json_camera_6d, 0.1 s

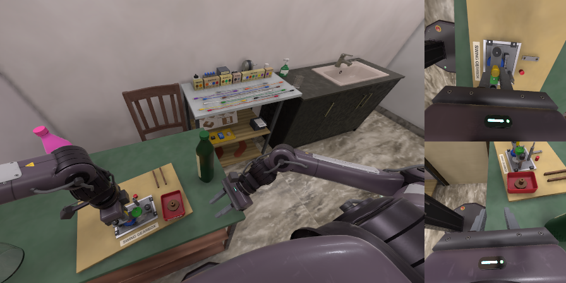R 13 231 569, -70 66 27, -39 -68 62, 40. L -300 246 557, 0 68 73, -47 -65 60, 19. Base. Camera 666, 0 -68 -73
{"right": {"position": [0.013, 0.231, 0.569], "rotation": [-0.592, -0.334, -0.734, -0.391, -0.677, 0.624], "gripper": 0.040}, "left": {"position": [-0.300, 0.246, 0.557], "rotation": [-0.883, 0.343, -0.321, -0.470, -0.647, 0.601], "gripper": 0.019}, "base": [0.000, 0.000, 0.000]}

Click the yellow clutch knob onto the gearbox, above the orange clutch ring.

{"right": {"position": [0.013, 0.231, 0.569], "rotation": [-0.591, -0.334, -0.734, -0.391, -0.677, 0.623], "gripper": 0.040}, "left": {"position": [-0.300, 0.248, 0.558], "rotation": [-0.883, 0.343, -0.320, -0.469, -0.649, 0.599], "gripper": 0.010}, "base": [0.000, 0.000, 0.000]}
